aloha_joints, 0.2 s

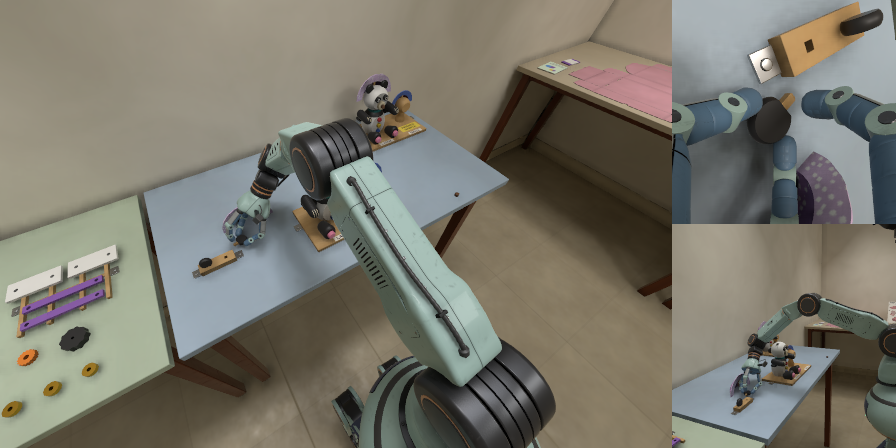R joints -2 55 68 46 68 -67, 571 184 34, -15 66 -74, 76 55 34, 33, tips 0 -25 146, 19 11 145, -22 13 146. Torso joints 273. Base. Head -31 52. Camera 37 171 675, 53 -32 -79, -51 -86 0
[-0.028, 0.955, 1.189, 0.797, 1.181, -1.163, 0.23, 0.000, -0.025, 0.146, 0.019, 0.011, 0.145, -0.022, 0.013, 0.146, 0.273, 0.000, 0.000, 0.000, -0.540, 0.908]

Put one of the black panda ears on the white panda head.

[-0.028, 0.954, 1.189, 0.797, 1.181, -1.164, 0.12, 0.000, -0.023, 0.146, 0.019, 0.011, 0.145, -0.019, 0.010, 0.145, 0.273, 0.000, 0.000, 0.000, -0.539, 0.908]
